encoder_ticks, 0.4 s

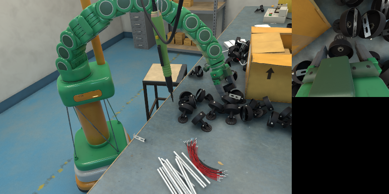R joints -51 19 -13 16 -12 11 55, 458 725 29, 41 24 -88, 51 -86 0, 88. Camera 1276 186 663, -82 13 -56, 24 96 -12
1463,2270,1902,2235,1912,2175,2669,88

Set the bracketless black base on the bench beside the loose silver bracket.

1464,2270,1900,2233,1912,2177,2674,56
